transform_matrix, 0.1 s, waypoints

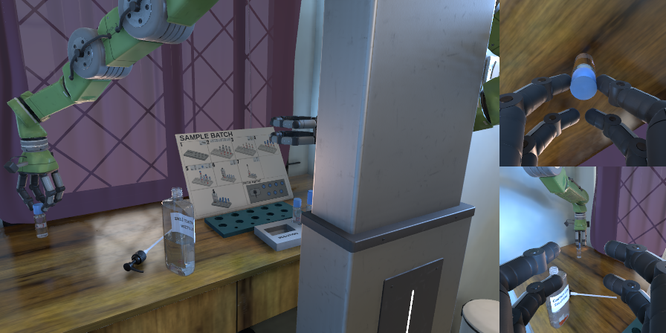R 216 7 1091, 58 82 0, 82 -58 -1, 41, tips 18 -29 146, 18 28 146, -18 28 146, -18 -29 146. L 561 522 872, 0 0 -100, 66 75 0, 20, tips 19 19 146, 18 -18 147, -18 -10 145, -18 10 145. Base. Camera -458 445 1206, 85 -46 -25, -48 -88 1
right matrix: 0.006 0.818 0.575 0.216 -0.001 -0.575 0.818 0.007 1.000 -0.005 -0.003 1.091; gripper: 0.041; thumb: 0.018 -0.029 0.146; index: 0.018 0.028 0.146; middle: -0.018 0.028 0.146; ring: -0.018 -0.029 0.146
left matrix: -0.752 0.660 0.001 0.561 0.660 0.752 -0.002 0.522 -0.002 -0.001 -1.000 0.872; gripper: 0.020; thumb: 0.019 0.019 0.146; index: 0.018 -0.018 0.147; middle: -0.018 -0.010 0.145; ring: -0.018 0.010 0.145
base: 0.000 0.000 0.000

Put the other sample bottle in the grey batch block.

right matrix: 0.000 0.818 0.575 0.216 0.001 -0.575 0.818 0.007 1.000 0.000 -0.001 1.091; thumb: 0.018 -0.028 0.146; index: 0.018 0.029 0.146; middle: -0.018 0.029 0.146
left matrix: -0.759 0.651 0.002 0.561 0.651 0.759 0.003 0.522 0.001 0.003 -1.000 0.872; gripper: 0.004; thumb: 0.019 0.016 0.145; index: 0.018 -0.014 0.146; ring: -0.018 0.011 0.145
base: -0.002 -0.002 0.000
